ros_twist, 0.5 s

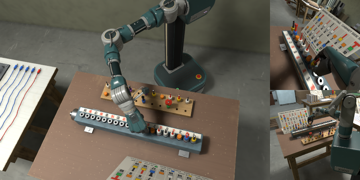R 493 -585 908, 8 18 -98, 98 -18 5, 5, tips 14 33 124, 15 62 125, 7 45 62, -10 42 56, -22 42 51. Base. Camera 808 -673 1874, -47 13 -87, 49 86 -13

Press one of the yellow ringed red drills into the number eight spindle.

twist: {linear: {x: 0.000, y: 0.000, z: 0.011}, angular: {x: 0.00, y: 0.02, z: 0.00}}
gripper: {position: 0.000}
thumb: {thumb_x: 0.000, thumb_y: 0.000, thumb_z: 0.000}
index: {index_x: 0.000, index_y: 0.000, index_z: 0.000}
middle: {middle_x: 0.000, middle_y: 0.000, middle_z: 0.000}
ring: {ring_x: 0.000, ring_y: 0.000, ring_z: 0.000}
little: {little_x: 0.000, little_y: 0.000, little_z: 0.000}
cmd_vel: {linear: {x: 0.000, y: 0.000}, angular: {z: 0.000}}
